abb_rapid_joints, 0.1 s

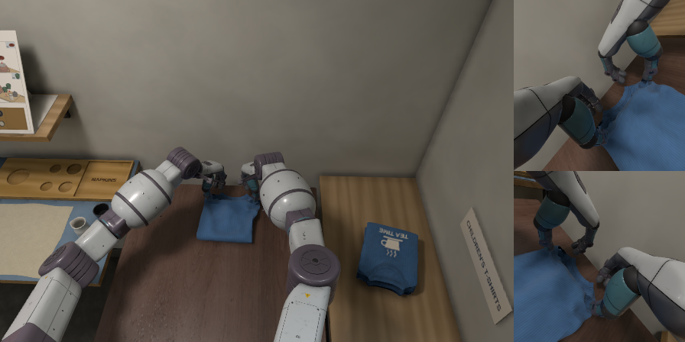R joints 106 6 -91 39 90 -48 -6, 980 67 61, -10 -3 -99, 78 61 -10, 45, tips 21 26 153, 30 91 154, 6 91 154. L joints 84 28 -47 67 46 -67 16, 944 205 61, -10 -2 -99, -98 19 10, 45, tips 21 -25 153, 30 -91 154, 6 -91 154. Torso joints 421. Base. Camera 123 -239 1218, 62 21 -75, 29 -96 -2
T_ROB_R: MoveAbsJ [106.4,5.8,-91.2,38.8,89.6,-48.1,-6.1], vmax, fine, tool0;
T_ROB_R: g_MoveTo 44.8;
T_ROB_R: Set_thumb [21.2,25.7,152.9];
T_ROB_R: Set_index [29.7,90.6,154.4];
T_ROB_R: Set_middle [5.7,91.0,154.2];
T_ROB_L: MoveAbsJ [83.6,27.8,-46.9,67.3,46.3,-67.1,15.5], vmax, fine, tool0;
T_ROB_L: g_MoveTo 45.3;
T_ROB_L: Set_thumb [21.0,-25.2,153.0];
T_ROB_L: Set_index [30.0,-91.0,154.4];
T_ROB_L: Set_middle [6.0,-90.9,154.1];
Set_torso [421.2];
Set_base [0.0,0.0,0.0];

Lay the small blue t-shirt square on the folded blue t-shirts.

T_ROB_R: MoveAbsJ [108.1,9.5,-94.5,46.7,87.2,-44.2,1.2], vmax, fine, tool0;
T_ROB_R: g_MoveTo 49.8;
T_ROB_R: Set_thumb [21.3,23.0,152.9];
T_ROB_R: Set_index [29.7,92.8,154.3];
T_ROB_R: Set_middle [5.8,93.7,154.1];
T_ROB_L: MoveAbsJ [82.5,29.4,-46.7,71.9,43.3,-66.6,19.1], vmax, fine, tool0;
T_ROB_L: g_MoveTo 49.8;
T_ROB_L: Set_thumb [21.1,-22.7,152.9];
T_ROB_L: Set_index [30.0,-92.7,154.3];
T_ROB_L: Set_middle [6.0,-93.0,154.0];
Set_base [-0.1,0.0,0.0];
